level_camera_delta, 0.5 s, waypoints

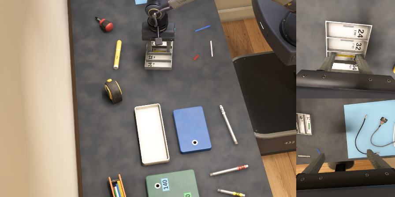R 30 1147 1337, 0 100 0, -14 0 99, 110. L -34 1332 1083, 0 100 0, -100 0 7, 55. Camera 1347, -5 84 55, 100 6 0

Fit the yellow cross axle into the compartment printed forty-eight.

R500500500500500500500 L501471500500500500499
